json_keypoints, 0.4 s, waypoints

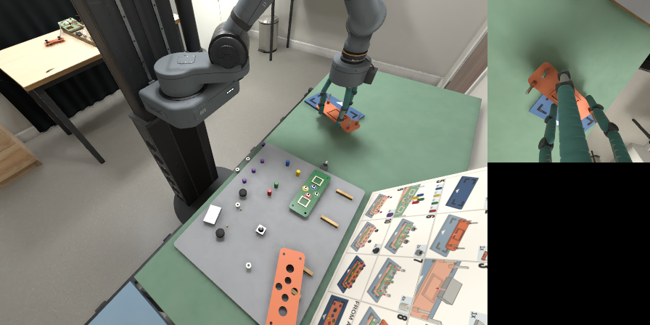R 466 295 62, 2 2 -100, -42 -91 -2, 81. Base. Camera 605 -362 572, -41 47 -78, 79 61 -5
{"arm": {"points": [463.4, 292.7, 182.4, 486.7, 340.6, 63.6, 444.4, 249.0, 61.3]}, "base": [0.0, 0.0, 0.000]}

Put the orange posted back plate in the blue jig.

{"arm": {"points": [431.3, 363.7, 178.2, 446.0, 409.9, 59.4, 418.9, 323.1, 57.1]}, "base": [0.0, 0.6, 0.000]}
